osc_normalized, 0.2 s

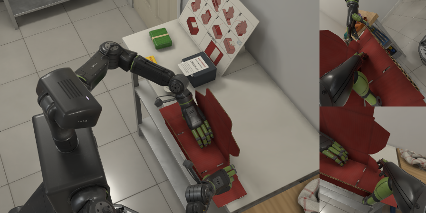R 469 -89 883, 5 43 -90, 99 11 11, 96, tips 15 -4 124, 21 130 107, 4 121 116, -13 94 122, -28 95 107. L 488 145 846, 16 -1 -99, -11 99 -3, 96, tips 15 37 105, 21 -130 107, 4 -130 108, -13 -131 104, -31 -125 84. Base. Camera 89 -696 2244, 18 58 -80, 95 -32 -2

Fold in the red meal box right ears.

[0.020, 0.000, -0.004, -0.010, -0.003, -0.008, -1.00, 0.001, -0.035, -0.008, 0.000, -0.009, 0.006, 0.000, 0.000, 0.000, 0.000, 0.038, -0.010, -0.002, 0.023, -0.010, -0.002, 0.000, 0.001, 0.000, 0.000, 0.000, -1.00, 0.000, 0.000, 0.000, 0.000, 0.000, 0.000, 0.000, 0.000, 0.000, 0.000, 0.000, 0.000, 0.000, 0.000, 0.000, 0.000, 0.000, 0.000]
